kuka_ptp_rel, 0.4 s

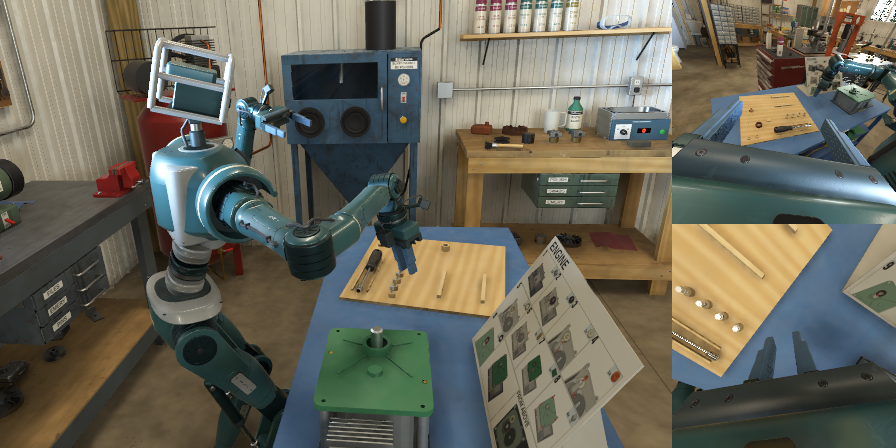R joints 66 88 -59 122 -100 89 27, 385 -415 140, 23 -12 -97, 9 -99 14, 24. L joints 47 40 6 132 -81 82 -3, 365 146 391, 41 -88 -24, -91 -39 -12, 110. Torso joints 392. Base. Camera -262 -1282 682, 44 82 -37, 88 -48 -4

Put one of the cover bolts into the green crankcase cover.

R: PTP_REL {A1 -1.64, A2 -14.65, A3 -1.71, A4 -5.34, A5 3.02, A6 6.77, A7 -0.15}
